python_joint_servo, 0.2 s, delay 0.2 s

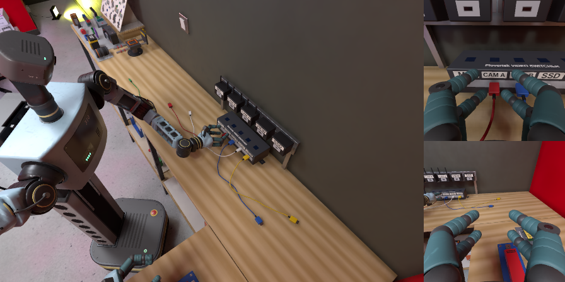R joints 21 124 -72 128 61 46 108, 397 -362 1074, 83 52 -21, 53 -85 0, 44, tips 19 -30 131, 19 30 131, -19 29 131, -19 -30 131. L joints 19 28 -48 93 135 82 2, 570 293 917, 75 63 -22, 64 -77 0, 48, tips 18 33 131, 19 -31 131, -19 -20 130, -19 19 130. Torso joints 754. Base. Camera 579 -489 1852, -5 62 -79, 100 7 0
right.servo_j([0.370, 2.168, -1.255, 2.243, 1.062, 0.799, 1.884])
right.gripper.move(0.044)
right.move_thumb(0.019, -0.030, 0.131)
right.move_index(0.019, 0.030, 0.131)
right.move_middle(-0.019, 0.029, 0.131)
right.move_ring(-0.019, -0.030, 0.131)
left.servo_j([0.338, 0.497, -0.839, 1.621, 2.364, 1.429, 0.040])
left.gripper.move(0.048)
left.move_thumb(0.018, 0.033, 0.131)
left.move_index(0.019, -0.031, 0.131)
left.move_middle(-0.019, -0.020, 0.130)
left.move_ring(-0.019, 0.019, 0.130)
torso.move(0.754)
base.move(0.000, 0.000, 0.000)

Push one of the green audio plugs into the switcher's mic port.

right.servo_j([0.371, 2.168, -1.254, 2.244, 1.063, 0.798, 1.883])
right.move_thumb(0.019, -0.031, 0.131)
right.move_index(0.019, 0.029, 0.131)
left.servo_j([0.140, 0.850, -0.855, 2.054, 2.408, 1.333, 0.065])
left.gripper.move(0.045)
left.move_thumb(0.018, 0.030, 0.131)
left.move_index(0.019, -0.030, 0.131)
left.move_middle(-0.019, -0.029, 0.131)
left.move_ring(-0.019, 0.030, 0.131)
